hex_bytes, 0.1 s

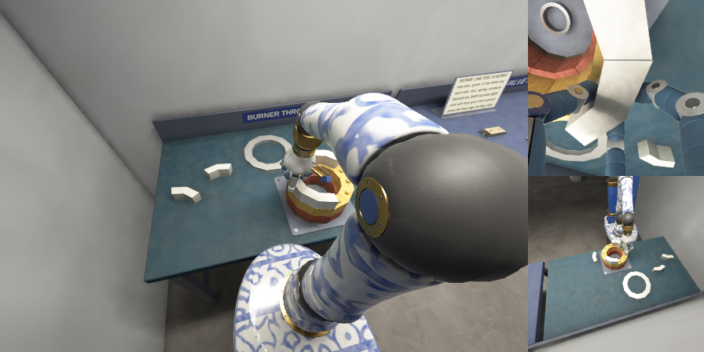R 93 509 388, -6 99 9, -98 -4 -22, 31, tips 0 -26 147, 20 11 145, -19 11 146. Base. Camera 654, 0 78 62, 100 0 0

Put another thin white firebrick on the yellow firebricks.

802803804800800800C318007F3802800800800800800800800800800
